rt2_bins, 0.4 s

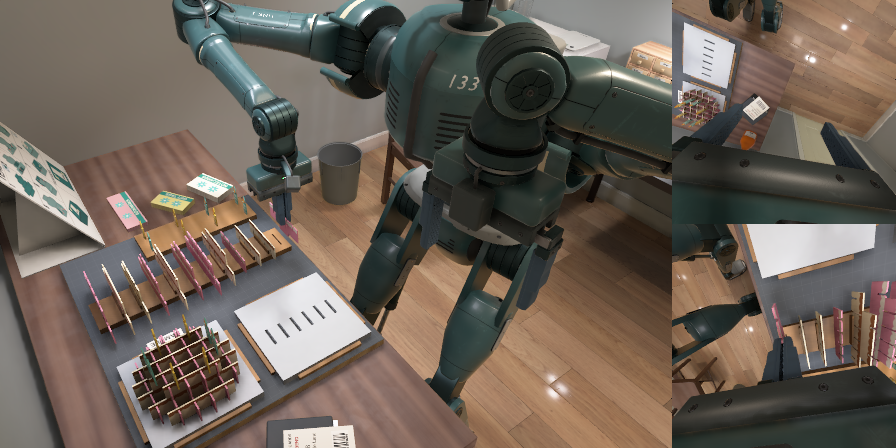R 292 -181 114, 0 1 -100, 99 -16 0, 2. L 395 283 383, 0 0 -100, 0 100 0, 110. Base. Camera 778 477 771, -53 -56 -64, -73 69 0

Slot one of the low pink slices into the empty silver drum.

0 144 197 119 128 128 128 255 128 128 128 128 128 128 0 128 128 128
